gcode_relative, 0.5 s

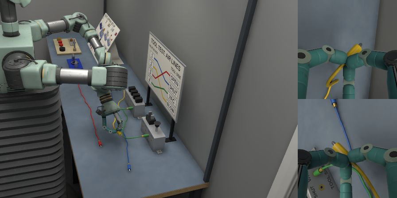R 439 -251 84, 21 -63 -75, -22 72 -66, 2, tips 0 -6 128, 11 3 133, -10 3 133. L 584 282 88, 48 45 -75, 53 53 66, 3, tips 0 6 128, 10 -3 132, -11 -3 132. Base. Camera 102 -1358 974, 34 79 -52, 94 -34 9

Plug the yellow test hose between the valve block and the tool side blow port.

T1 G91 G1 X24.0 Y-27.5 Z7.5 A-0.4 B-0.6 C27.3 S0.0
T2 G91 G1 X-44.3 Y-105.8 Z9.9 A0.9 B-1.1 C-16.7 S0.0
